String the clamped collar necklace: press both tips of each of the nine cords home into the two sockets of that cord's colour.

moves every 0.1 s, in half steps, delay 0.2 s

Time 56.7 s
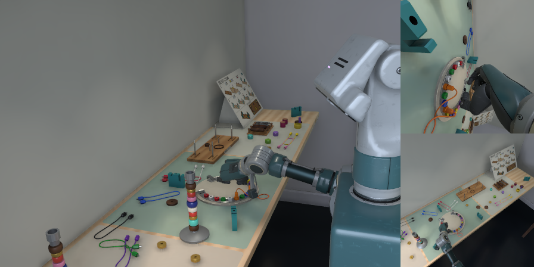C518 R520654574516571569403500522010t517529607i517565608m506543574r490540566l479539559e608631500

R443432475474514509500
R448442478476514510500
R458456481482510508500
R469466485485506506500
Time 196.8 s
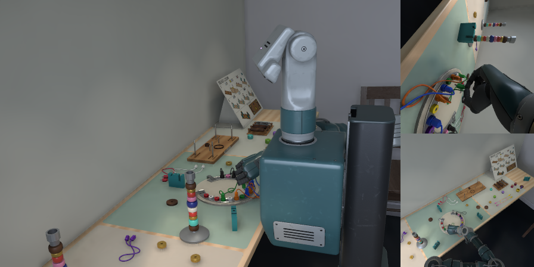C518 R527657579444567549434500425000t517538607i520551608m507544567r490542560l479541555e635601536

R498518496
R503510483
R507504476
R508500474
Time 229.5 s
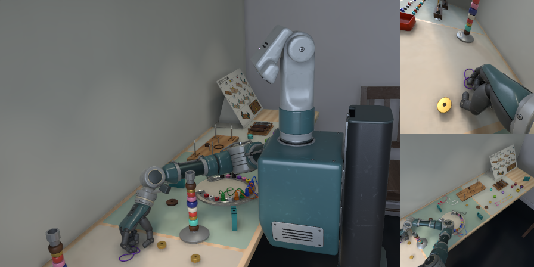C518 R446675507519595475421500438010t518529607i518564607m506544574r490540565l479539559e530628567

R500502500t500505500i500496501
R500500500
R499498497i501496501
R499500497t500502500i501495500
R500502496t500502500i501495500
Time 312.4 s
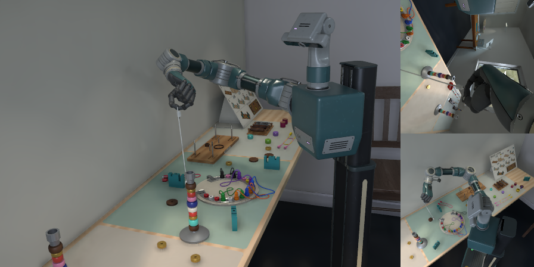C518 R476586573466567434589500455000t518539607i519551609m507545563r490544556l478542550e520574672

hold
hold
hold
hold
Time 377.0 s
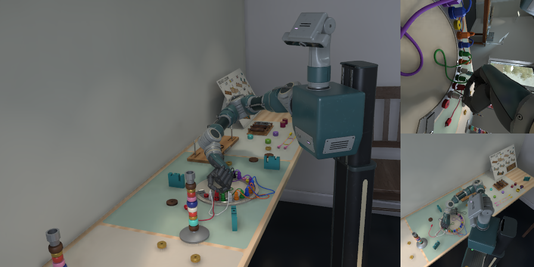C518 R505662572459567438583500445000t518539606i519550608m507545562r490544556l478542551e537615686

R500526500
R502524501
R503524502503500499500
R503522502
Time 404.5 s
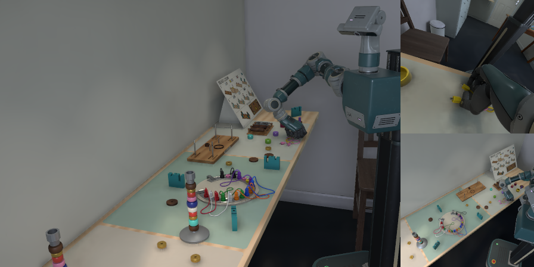C518 R614674737516595526585500447008t518530605i518564606m507544574r490540566l479539560e644585759

R499500497i499505504
R499498497t498495503
R499496497
R499494497t498495502i499506503
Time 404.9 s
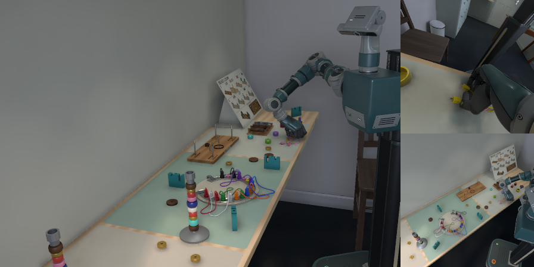C518 R614674738516595526585500447010t518529606i518564607m507544574r490540566l479539560e644585759

Ri499505503
R500492496
R500492496
R500492496t500499500
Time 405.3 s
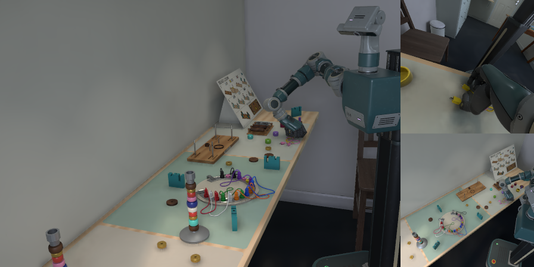C518 R614674738516595526585500447014t516526607i517567608m507544574r490540566l479539560e645584759

Rt501502499i499503501
Rt501503499
Rt501503499i499501500
Ri500499499
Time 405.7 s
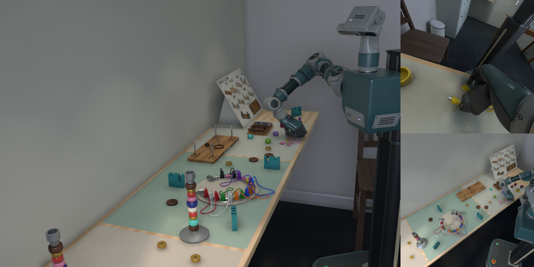C518 R614673738516595526585500447016t516525607i517569610m507544574r490540566l479539560e645584759

Ri501495498
R493496489t501503500i501493499
R485496482i501494499
R486500485i501494500
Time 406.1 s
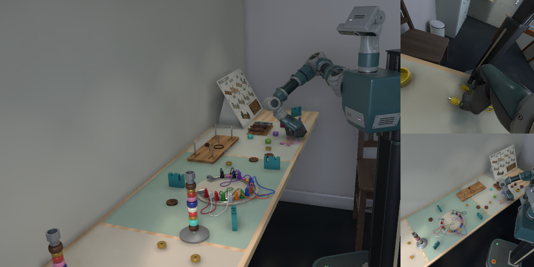C518 R613673737516595526585501447012t517528607i517567609m507544574r490540566l479539560e645584759

R493502492t500502500i501494500
R499502497t500502500i501494500
Rt500503500i501494500
Rt500504500i500494500
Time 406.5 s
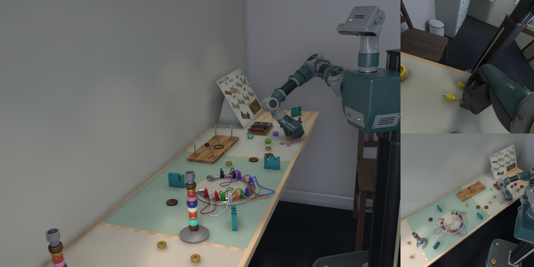C518 R611673735516595526585501447005t518531607i518559609m507544574r490540566l479539560e643586759

Ri500495499
Rt500504499i501495498
Ri501495498
Rt500504500
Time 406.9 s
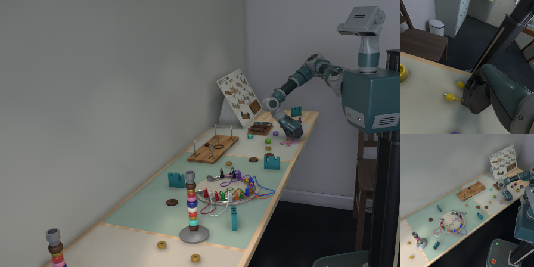C518 R611673735516595526585501447000t518535607i519552608m507544574r490540566l479539560e642586759

Rt500504500
Rt500505500
Rt500505499
Rt500506499
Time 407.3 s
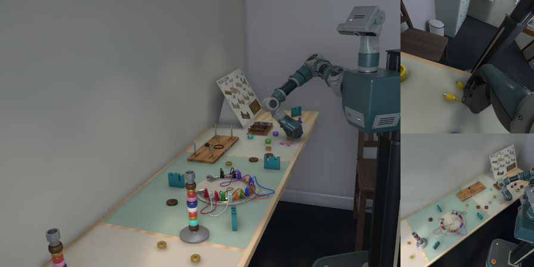C518 R611673735516595526585501447000t517538607i520549607m507544574r490540566l479539560e642586759

R503500499t500506499
hold
Rt501507498
Rt501505496
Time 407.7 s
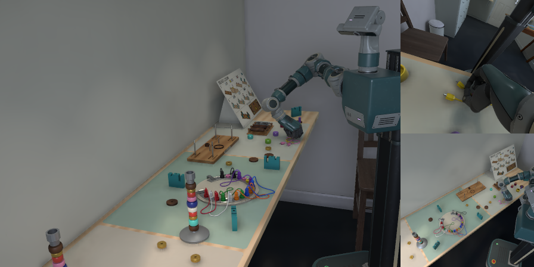C518 R611673735516595526585501447000t517540608i519551608m507544574r490540566l479539560e642586759

Rt503515490i503487491m500500498r500500498l500500498
Rt505523482i505480483m500500497r500500497l500500497
Rt506526479i506477479m500500497r500500497l501500497
Rm500500497r500500497l501501497
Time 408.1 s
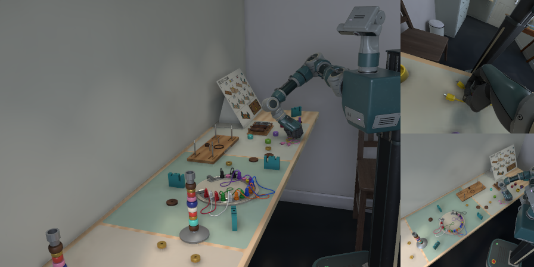C518 R611673735516595526585501447000t517542607i519551608m507544573r490540565l479539558e643586759

Rm500500497r500500497
R501490498m500500497r500500497l500500498
R501478498m500500497r500500497l500500498
R501458498497502501500m500500497l500500498
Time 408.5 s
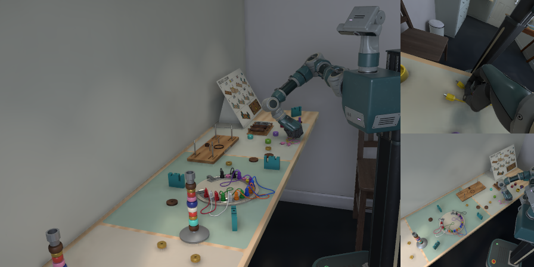C518 R611673735516595526585501447000t517543607i519551608m507544569r490540561l479540555e643586759

R501440498495506502500m500500497r500501497l500501498
R500418500492512507500m500500497l500501498
R498402499488518509500t503512492i503489492l500501499
R498390499483526513500m499500500r499502500l500501501e568482490
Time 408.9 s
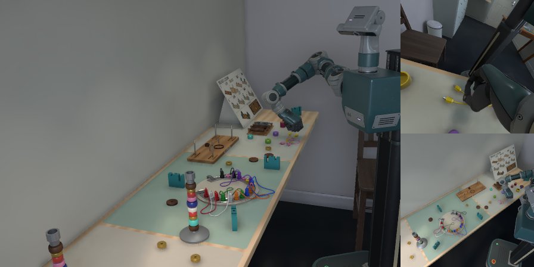C518 R611663735515596523583500445000t517543607i519551608m507544565r490540558l479540552e647583759

R497384498481530517500t503514491i503488491m500500502r499501502l500500502e571486488
R496382500479534520500t503516488i503486489m500500501r500501501l500500501e570472482
R494382499478536522500t503513490i503488491m500501497r500501498l500501498e561458477
R492382498480538523500t502510492i502491493m500500497l500501498e560458474
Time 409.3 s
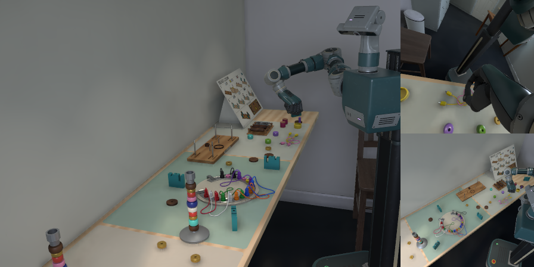C518 R610641735508599510572501430000t517542607i519551608m507544565r490542558l478541553e661579757

R492380498482538524500t502507494i502494495m500500497l500501498e558474475
R494380499483538527500t502505495i502495496m500501497r500501498l500501498e555486476
R494382499484536528500t501501498i500499499m500501497r500501498
R494392499487534527500t500500499i497502500m500501500r500501499
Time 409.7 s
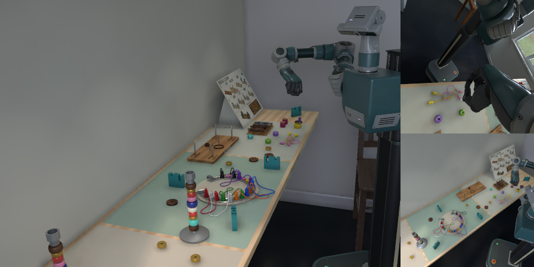C518 R608617734492600496550501414000t517542606i522551607m507545562r490543556l478542551e674572752

R492406498491530525500t500500499m500499504r500499502l501499502e528514491
R495426497494524519500m500499506r500499504l501498503
R495444497494518515500m500499505r500499504l501498504
R497466498497512510500i500499500m500499503r500499503
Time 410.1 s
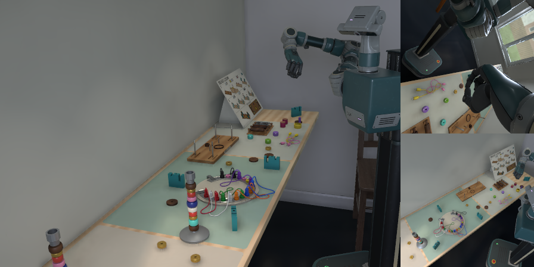C518 R606595734472596492530501404000t517541605i520553607m507545563r490543556l478542551e683572749

R497482498t501507496i501493496m500499502r500499502l500499502
Rt503516489i503485489m500500501
Rt503517489i503485489m500501498r500501498l500501498
Rt502512492i502489492m500500497r500501497l501501498
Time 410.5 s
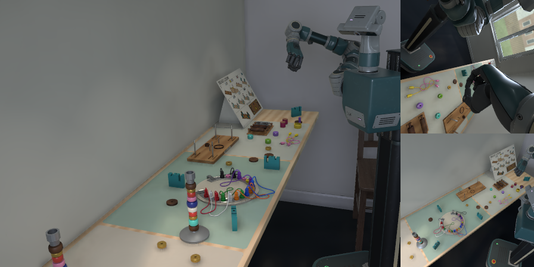C518 R605589734466594492523500403000t517541605i521552607m507544567r490541560l478540554e685572748

Rt502508495i502493495m500500497l501501498
Rt501502499i501499499m500500497r499501498l500501498
Rt501499500i500501501r499501498
R498500496i497502501m500501500r500500499l500500499
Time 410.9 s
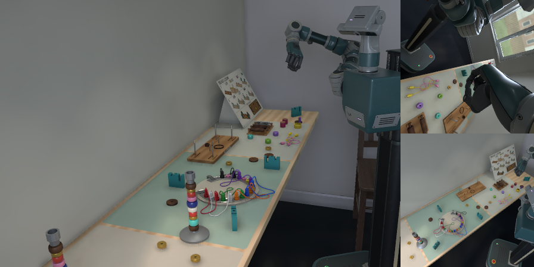C518 R605589734466594492523500403000t517542604i523551606m507544564r490542557l479541552e685572748

Rm500500503r500499502l501499502
R498500496t500501499i500499499m500500504r500499503l501499503
Rt502511493i503490493m500499504r500499503
Rt504519485i505482485m500500501r500500501
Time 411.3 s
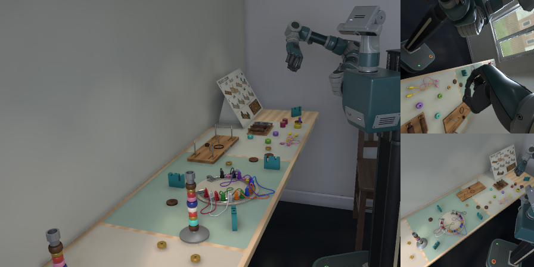C518 R605589734466594492523500403000t517541605i520553607m507544565r490542557l479541552e685572748

Rt504519486m500500497r500501498l500501498
R499504497t504516488i505486488m500500498r500500498l500500498
R498516495499492497500t502507494i502494494m500499501r500499501l501499501
R499534490501482494500t500492501i500508500m500499505r500498504l501498503
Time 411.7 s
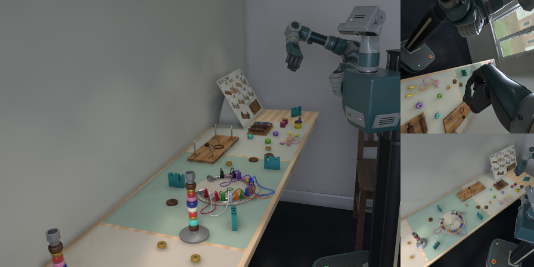C518 R605589734466594492523500403000t517542604i519552606m507544565r490542558l478541552e685572748

R499554486503472490500t500484504i499516503r500499507l500499506
R501572482505464487500t500484505l500499505
R501590478509452484500t500491501i499508502m499501505r500500504e461510520
R500606475512444484500t500498499i500501500l500500502e453508522
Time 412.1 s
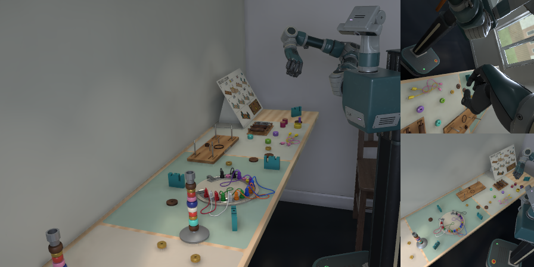C518 R605598732472595489537500407006t517532606i519563607m507543569r490540563l479539557e682574750

R500614472512442484500t500501500m500500504
R502616471513440485500t500502500i500498500
R502616471517440487500
R504614472519442488500t500502500
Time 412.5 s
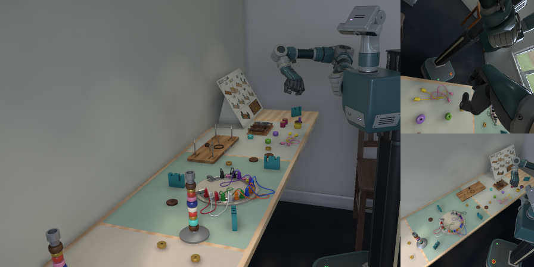C518 R606620727488599488570500428012t517527606i518566608m506543574r490540566l478539559e673576754

R502612476518448489500i500499500
R503606479516454493500
R503592483511464497500
R503574486510472499500
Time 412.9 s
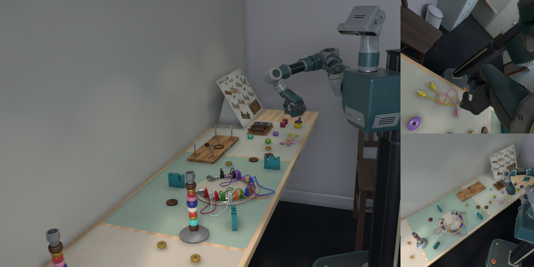C518 R607644723500600497592499462009t517529606i518565608m506543574r490540566l478539560e658579758

R502554492507484499500t501501500i500499500
R501536494503492499500
R501518498i499499500
R501506498
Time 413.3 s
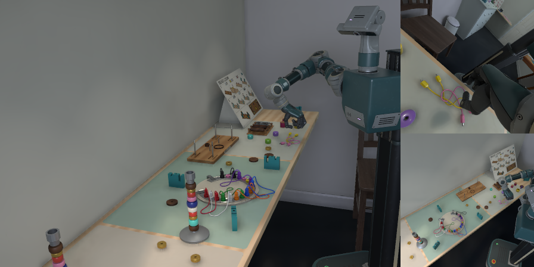C518 R608658721501600503598500478008t517530606i518564608m506543574r490540566l478539560e647582759

R501500498502500501500
hold
hold
hold
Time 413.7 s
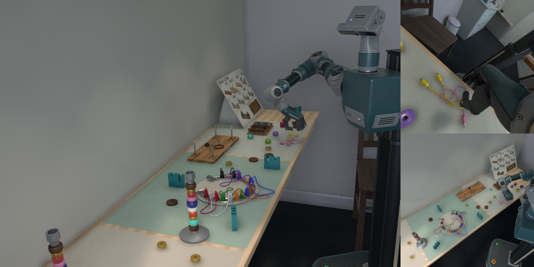C518 R608660721501600504598500479007t518531606i518563608m506543574r490540566l478539560e646583759

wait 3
R502502508507494499500t500501500
R505506516515488497500t500503499i501496498m500500499l501500499
R505512524523482497500t500501500i501498500m500501500l501500500
R506518526524482498500t500503499i501496499m500500499
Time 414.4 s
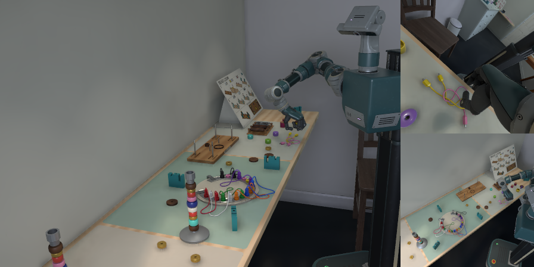C518 R608660722501600507598500482007t518531606i518563608m506543574r490540566l478539560e645583759

R505528524520484497500t500507497i501493497m500500497r500500497l500500498
R505536516514488499500t499500500i499501500m500500501r500500501l500500501
R502540508t500498501m500500501r500500501l500500501
R502540501504498500500t500496502
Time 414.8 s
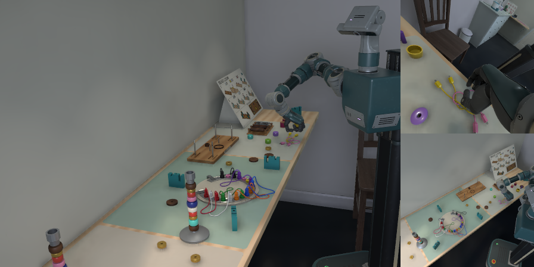C518 R609665728501598521600500494000t518536604i519557606m507543572r490540564l479539558e641584759

R501532498
R501522498500500500500
R499510497
hold
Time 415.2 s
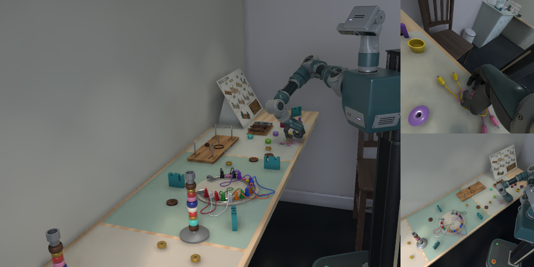C518 R609673729501597524600500496004t518533606i518562608m507543574r490540566l479539560e637587758

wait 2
R501500498
R501502498
R501504498
R501504498
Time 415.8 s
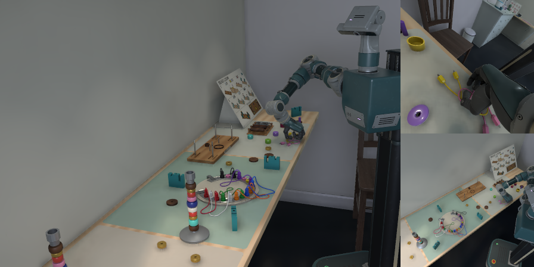C518 R609674729501597524600500495005t518533606i518562608m507543574r490540566l479539560e636587758

R501504498
R499504497
R501500498
Ri500500501
hold
Rt499499501
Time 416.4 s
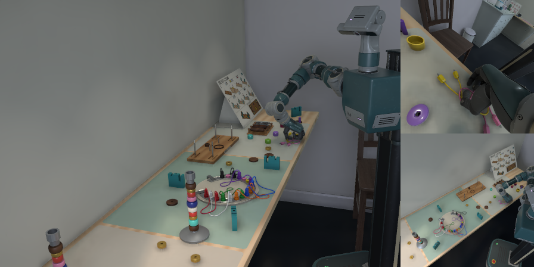C518 R609674729501597524600500496004t518533606i518561607m507543574r490540566l479539560e636588758

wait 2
Rt499502500i500498500
Rt500505500i501495500
hold
Ri500495500
Ri500495500
hold
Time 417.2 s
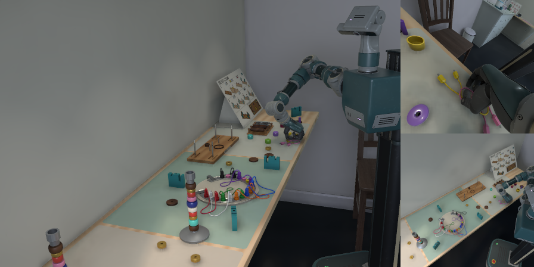C518 R609674729501597524600500495000t518536607i519557608m507543574r490540566l479539560e636588758

Rt500502500i501495500
Rt500502500i501495499
Rt500504500
Ri500496499
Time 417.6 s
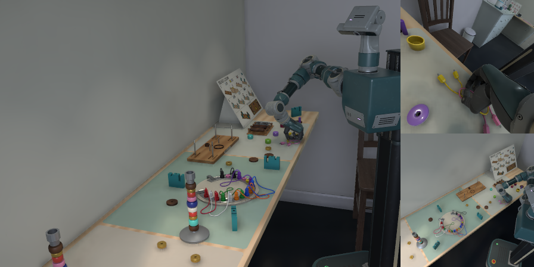C518 R609674729501597524600500495000t518538606i519552608m507543574r490540566l479539560e636588758

Rt500505497i501495496l500500499
Rt501515490i503486489m500500498r500500497l500500498
R501500498t503523483i505479481m500500497l500500497
R501494498t504525481i506477479m500500497r500500497l501500497
R501486498i506477480m500500497r500500497
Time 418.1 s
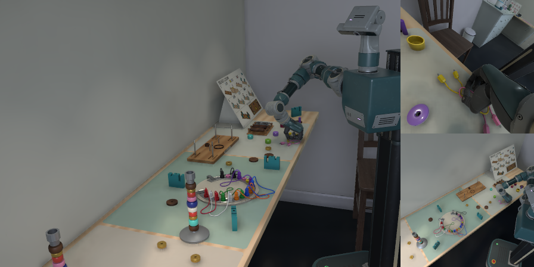C518 R609674729501597524600500496000t518539606i520551608m507543573r490540564l479539558e636588758

R501480498500496500500t503521485i505480484m500500497r500500497l501501498
R501476498500492500500t502517489i504484488m500500497r500500497l500500498
R501474498500486500500t501514492i503487491m500500497r500500497l500500498
R501472498500478500500t501512493i503488491m500500497l500500498
